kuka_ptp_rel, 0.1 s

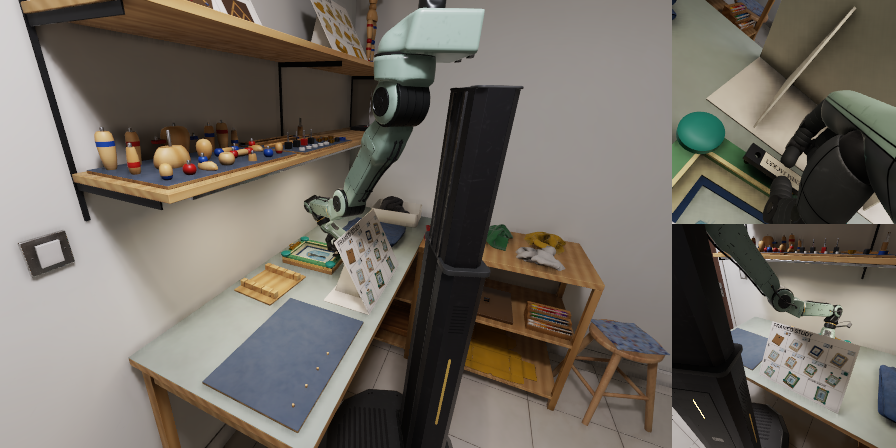R joints 60 30 48 -24 -107 139, 238 -460 63, 0 1 -100, -94 35 0, 5, tips 23 38 129, 25 70 130, 8 54 75, -14 52 68. Torso joints 820. Base. Camera 196 845 741, 4 -93 -38, -100 -6 3

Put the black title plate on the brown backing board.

PTP_REL {A1 0.04, A2 0.08, A3 -0.38, A4 0.02, A5 0.28, A6 0.08}
GRIP(0.0)
